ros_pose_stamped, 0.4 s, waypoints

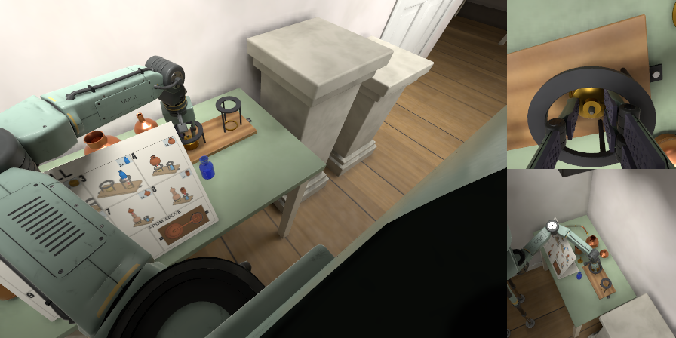R 778 -167 63, 16 -5 -99, 28 96 0, 28. Base. Camera 216 -43 588, 48 -35 -81, -58 -81 0
pose: {position: {x: 0.7778, y: -0.1667, z: 0.0632}, orientation: {x: 0.139, y: 0.987, z: -0.013, w: 0.082}}
gripper: {position: 0.0283}
base: {forward: 0.0000, left: 0.0000, turn_left: 0.000}

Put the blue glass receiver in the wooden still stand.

pose: {position: {x: 0.7654, y: -0.1644, z: 0.1116}, orientation: {x: 0.130, y: 0.988, z: -0.008, w: 0.085}}
base: {forward: 0.0001, left: -0.0001, turn_left: 0.000}
